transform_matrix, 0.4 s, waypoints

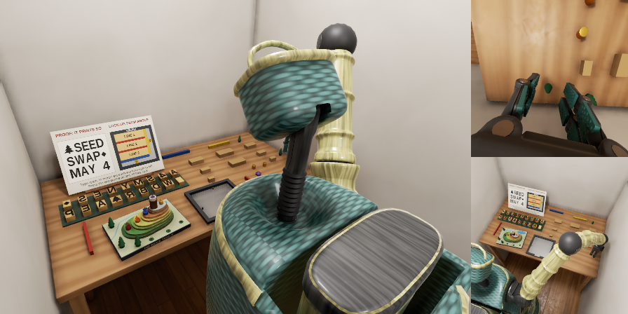R 595 -649 92, -1 1 -100, 96 -27 -1, 48. Base. Camera -219 348 740, 69 -54 -49, -59 -80 5
matrix: 0.266 0.964 -0.009 0.595 0.964 -0.266 0.014 -0.649 0.011 -0.013 -1.000 0.092; gripper: 0.048
base: 0.000 0.000 0.000

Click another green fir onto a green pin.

matrix: 0.266 0.964 -0.004 0.595 0.964 -0.266 0.005 -0.652 0.004 -0.006 -1.000 0.078
